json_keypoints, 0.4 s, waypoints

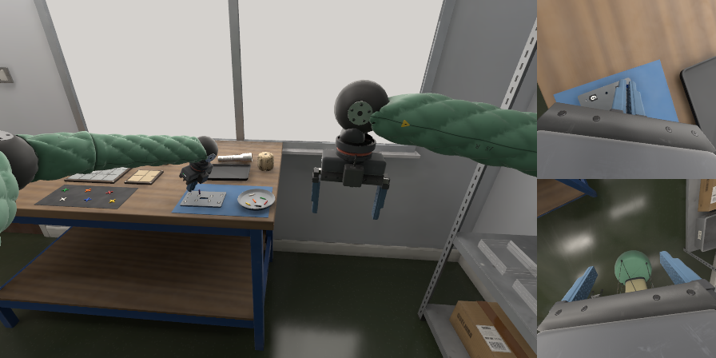R 639 -49 230, 0 0 -100, 0 -100 0, 110. L 980 479 31, 21 46 -87, 91 -42 0, 4. Camera 155 19 550, 86 17 -47, 19 -98 0
{"right": {"points": [638.7, -48.4, 350.5, 638.5, 16.4, 230.3, 638.5, -113.6, 230.6]}, "left": {"points": [955.8, 424.6, 134.7, 991.5, 474.4, 30.8, 969.5, 484.5, 31.0]}}

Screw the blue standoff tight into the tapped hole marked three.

{"right": {"points": [638.9, -48.2, 350.4, 638.6, 16.4, 230.2, 638.6, -113.6, 230.6]}, "left": {"points": [921.9, 463.8, 134.2, 981.8, 472.5, 30.1, 975.6, 491.8, 30.1]}}
